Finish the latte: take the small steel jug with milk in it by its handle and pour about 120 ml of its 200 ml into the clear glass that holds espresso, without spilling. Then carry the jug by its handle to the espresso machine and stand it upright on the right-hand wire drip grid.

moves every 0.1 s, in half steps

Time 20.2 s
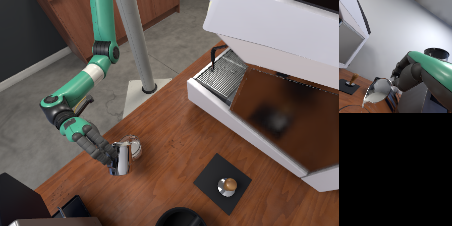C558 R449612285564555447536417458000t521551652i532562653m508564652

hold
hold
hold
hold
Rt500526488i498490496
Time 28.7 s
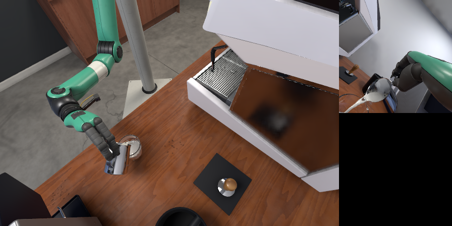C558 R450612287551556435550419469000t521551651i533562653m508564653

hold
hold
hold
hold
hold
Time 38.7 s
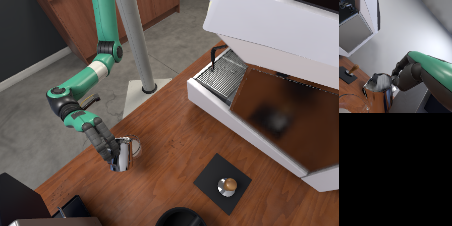C558 R450612287551556435550419469000t520553651i533562653m506563652

Rm501486492
Rt496525488i497491496m498490494
Rm499488493
Ri497491496m502484490
Rm501485492
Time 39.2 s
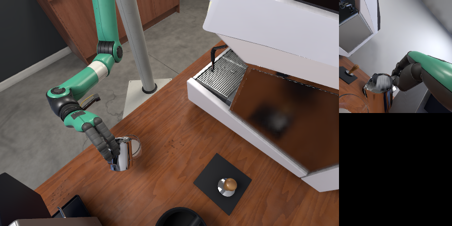C558 R450612287551556435550419469000t520553651i533562653m507564652

Rm499487493
hold
Rm502485491
Rm503483490
hold
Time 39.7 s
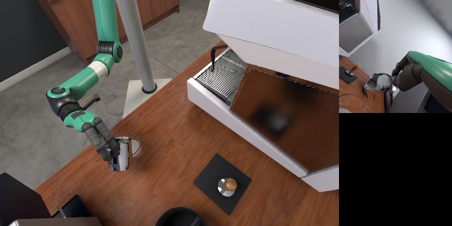C558 R450612287551556435550419469000t520553651i533561653m507563652

Rm500486492
Rm499489494
Rt496526488m498491495
Rm497493496
Rm498489494
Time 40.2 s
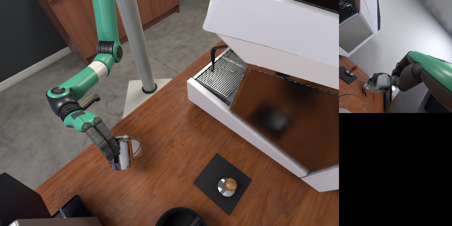C558 R450612287551556435550419469000t521552651i533562653m509564653

hold
hold
Rm499487493
hold
hold
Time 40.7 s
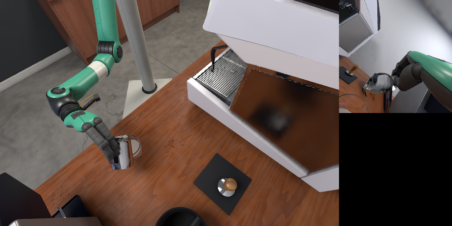C558 R450612287551556435550419469000t522552652i533562653m511564653

Rm497491496
hold
hold
Rm497488494
hold
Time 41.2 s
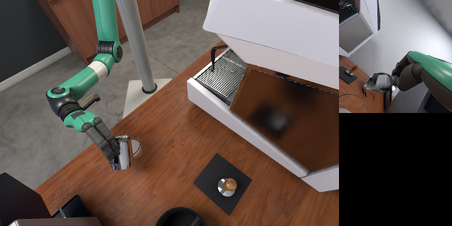C558 R450612287551556435550419469000t521552651i533562653m509564653

Rt496525488m498487493
Rm499486492
hold
Rm498488493
Rm497490494
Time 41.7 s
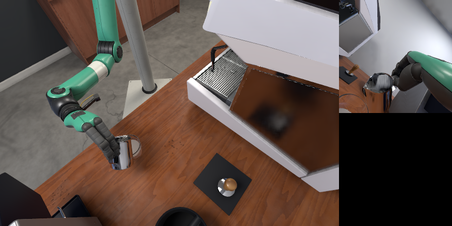C558 R450612287551556435550419469000t521552651i533562653m510564653

Rm498489494
Rm499487492
hold
hold
Rm500486492
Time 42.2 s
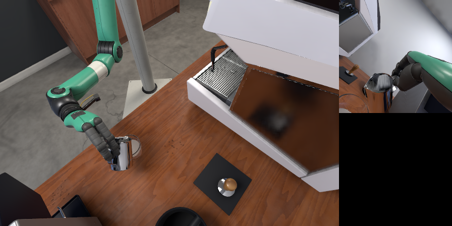C558 R450612287551556435550419469000t520553651i533562653m507564652

hold
R500498500
R500490496504498500500
R501480492510498499500
R507464495516498500500
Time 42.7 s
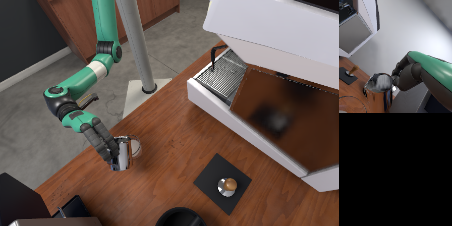C558 R450610286552558437550420467000t520553651i533562653m506563652

R515450504522500499500
R524450519528500499500
R532456531532500498500
R534470534534500498500
R532482534534500498500
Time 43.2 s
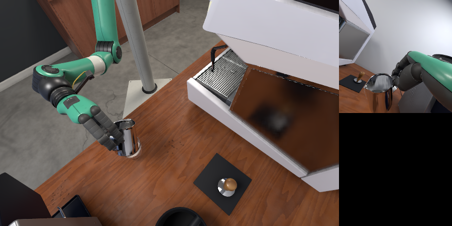C558 R457600293552572455549431447000t520553651i533562653m506564652

R528490533534502498500
R528492533534504496500
R528494535534506496500
R526494537534508496500
R531492543534508496500
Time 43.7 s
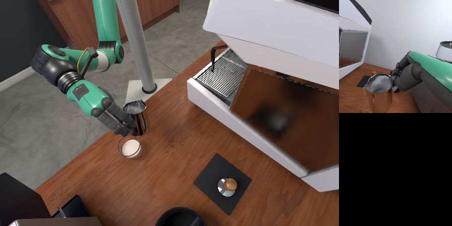C558 R465599303553582477544450425000t520553651i533562653m506564652

R536492548534508496500
R543490557532510496500
R550490567530512497500
R555488572526512497500
R555488576520512498500
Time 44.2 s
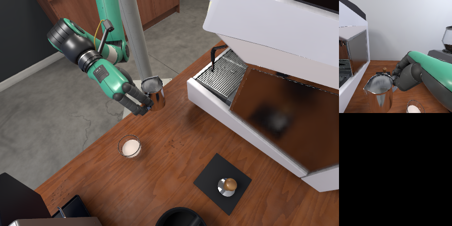C558 R477596321554584495534472410000t520553651i533562653m506564652

R553488578514512496500
R554488580508512497500
R556488580504512500500
R556490582502512500500
R556492580500512500500i497489495
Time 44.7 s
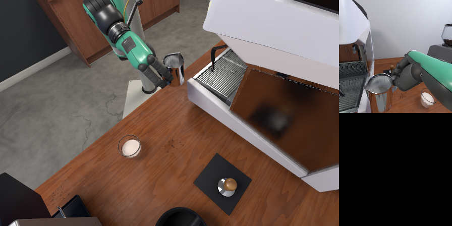C558 R492594343555583492521477405000t520553651i533562653m506564652

R556494580500514500500
R558496580502514500500
R558498580502514500500
R559500578502514500500
R561500577502514500500
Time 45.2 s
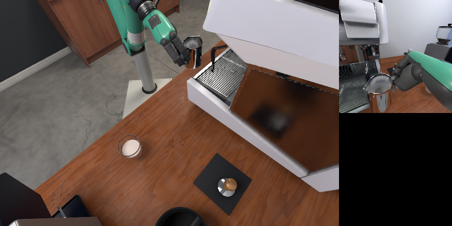C558 R508593365553583484507477403000t519553651i532562653m506564652

R563500577502514500500
R565500575502514500500
R567496571500516500500
R572494568500516500500
R578494561502514500500
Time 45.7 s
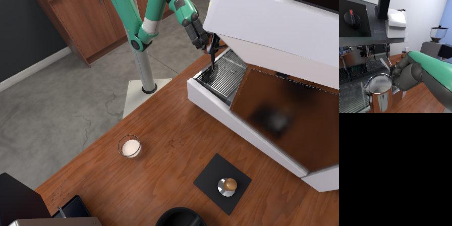C558 R526593385550583476492476403000t519553651i532562653m506564652

R580494551502514498500
R581498537502514498500
R579502525502510500500
R569506508502506500500
R554508498502504498500
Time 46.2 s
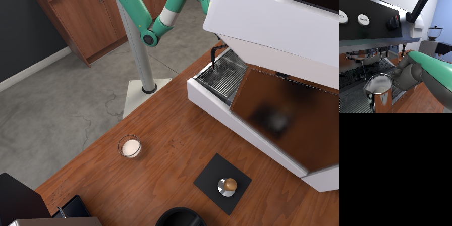C558 R547593394547583470481477405000t519553651i532562653m506564652

R539508489
R525504487500502500500
R511502491
hold
hold
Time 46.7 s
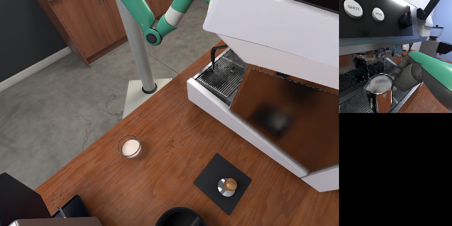C558 R553595391546583470479477405000t519553651i532562653m506564652

R504504498
R511512495498500500500
R515518490
R515520490498500498500
R513522488496500498500
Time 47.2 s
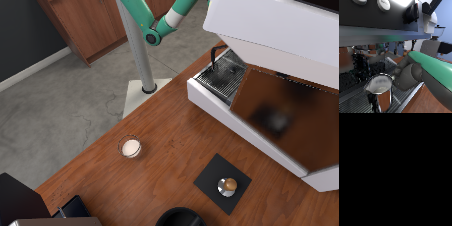C558 R556598390546583468479475405000t519553651i532562653m506564652

R513522490
R511520493498500498500
R509518493
R505514495
R502510498
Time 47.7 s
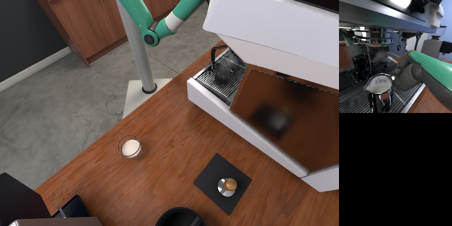C558 R559604387546582466479473406000t519553651i532562653m506564652

R500506500
hold
R500498500500500500500
hold
R500500500t497519492i499492496m501489494
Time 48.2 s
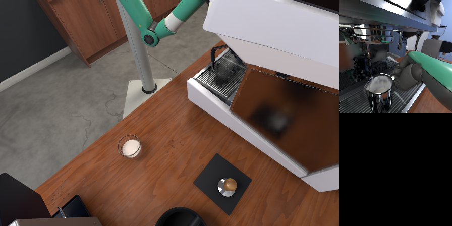C558 R559605387546582466479473406000t519553651i532562653m506564652

R500500500500500500500t499506498i500497499m501496499
Rt500499500i500501500m499500500
Rt499499500m499501500
Rt499498500i500502500m499502500
Rt499498500i500502500m500503500
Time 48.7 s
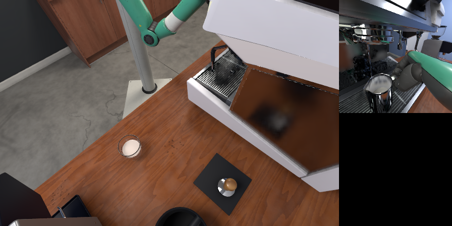C558 R559605387546582466479473406000t520550652i532564653m506565653

Rt500494500i500509500m500507500
Rt500486501i500514501m501515501
Rt501485501i501513501m502514502
Rt501490501i501509501m502508502
Rt502494501
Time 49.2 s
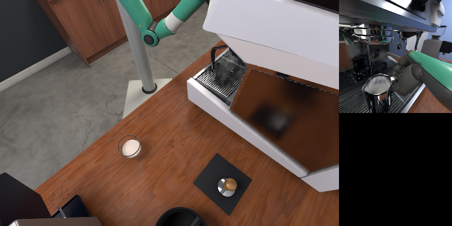C558 R559605387546582466479473406023t520536653i533579654m508581654

Rm501500500
Rt502497501
hold
R500498496t501499500
R499498494t501500500
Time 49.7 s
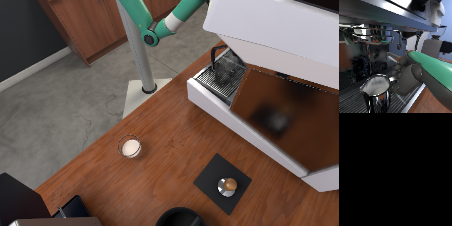C558 R559605387546582466479473406027t522533654i533580654m509581654

R497498494t500502499
R497498494
R499498494t499502500
R499498494
R498496496t499502500
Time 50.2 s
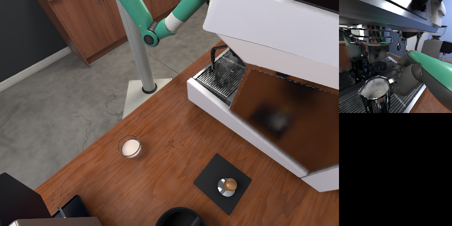C558 R559604385546582466479473406026t522534653i533580654m509581654

R490494501
R483492508t499498500i500504500m500503500
R477488513t499491500i500509500m500509500
R472484517t499489500i500509500
R458478523
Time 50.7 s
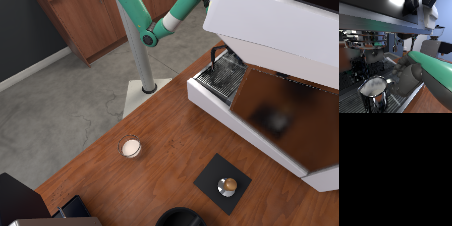C558 R554602388546582466479473406039t521528653i533588654m509588654

R449470530t501497500
R445464533t501501500
R449464530
R460470523
R474478515
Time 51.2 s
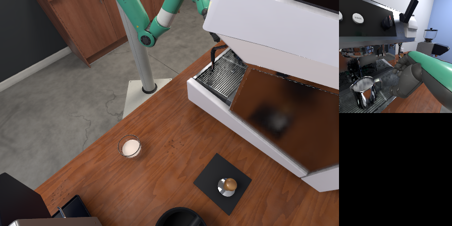C558 R540593395546582466479473406043t521526653i533590654m509590654

hold
R498496500
hold
hold
hold
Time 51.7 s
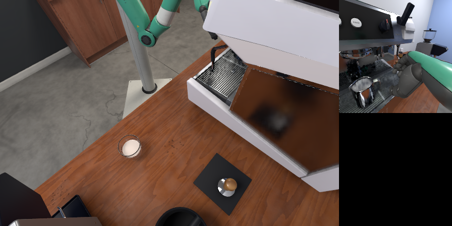C558 R539591396546582466479473406043t521526653i533590654m509590654

hold
hold
hold
hold
hold
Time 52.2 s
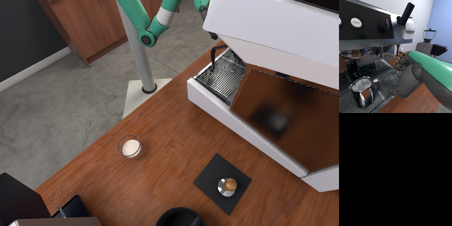C558 R539591396546582466479473406043t521526653i533590654m509590654

hold
hold
hold
hold
hold
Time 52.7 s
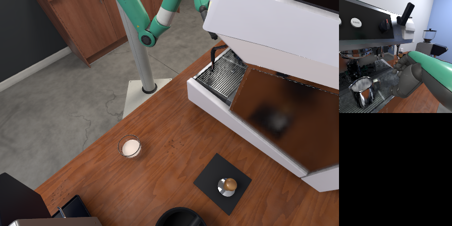C558 R539591396546582466479473406043t521526653i533590654m509590654

hold
hold
hold
hold
hold
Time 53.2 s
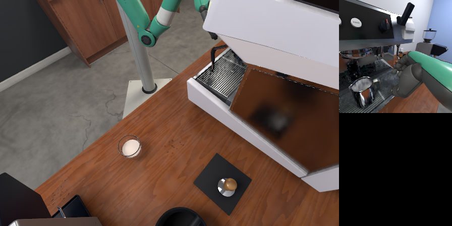C558 R539591396546582466479473406043t521526653i533590654m509590654

done
